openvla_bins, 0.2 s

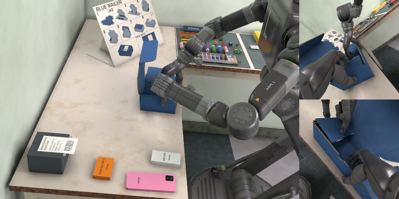R 96 -47 1645, 0 82 57, -96 15 -22, 55, tips 16 13 124, 20 88 124, 4 80 125, -12 79 121, -27 81 109. L 56 -15 1497, -7 59 80, -7 80 -59, 33, tips 15 -13 125, 15 -79 126, 6 -44 74, -10 -40 66, -21 -39 59. Base. Camera 1694, 9 -83 -55

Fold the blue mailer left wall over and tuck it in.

128 128 128 128 128 128 144 128 128 128 128 128 128 128 128 128 128 128 128 128 128 128 128 128 128 128 128 128 91 128 128 128 127 127 128 128 128 128 128 128 128 128 128 128 128 128 128
